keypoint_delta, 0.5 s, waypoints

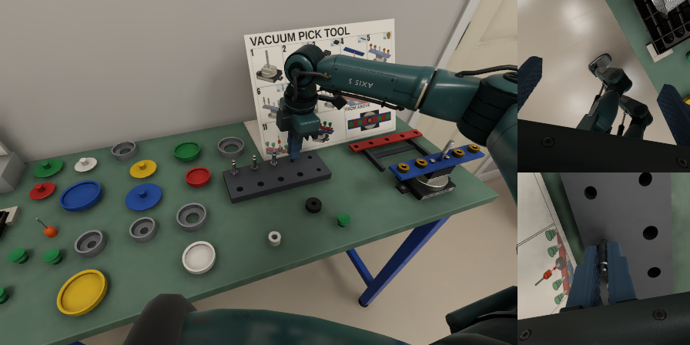R 84 400 471, -1 100 0, 31 0 -95, 9. L -524 236 -18, -1 100 1, 46 0 89, 110. Base. Head -18 45. Camera 453, 0 71 71, 100 0 0

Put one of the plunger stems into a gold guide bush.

R550456496502499492496499508 B500500500 E500500
